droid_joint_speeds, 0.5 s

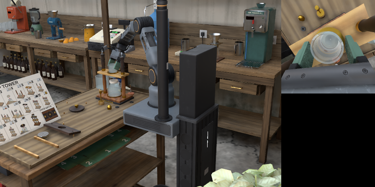R joints 29 34 85 31 68 67, 544 -161 238, 17 46 -87, 94 -34 0, 70. Torso joints 575. Base. Camera -904 1451 833, 57 -75 -34, -80 -60 -4

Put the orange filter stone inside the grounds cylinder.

[0.04, -0.07, -0.10, -0.06, 0.15, 0.09, 0.25, 0.000, 0.000, 0.000, 0.000]
